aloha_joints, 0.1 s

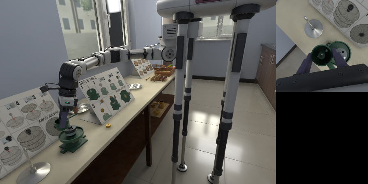R joints -37 93 -94 67 79 -73 -131, 492 671 177, 19 30 -93, 85 -53 -1, 57. Torso joints 659. Base. Camera -82 1015 515, 45 -82 -36, -88 -46 -6
[-0.650, 1.625, -1.635, 1.173, 1.376, -1.282, -2.285, 0.52, 0.659, 0.000, 0.000, 0.000]

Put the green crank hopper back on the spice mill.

[-0.521, 1.658, -1.593, 1.298, 1.408, -1.316, -2.333, 0.43, 0.659, 0.000, 0.000, 0.000]
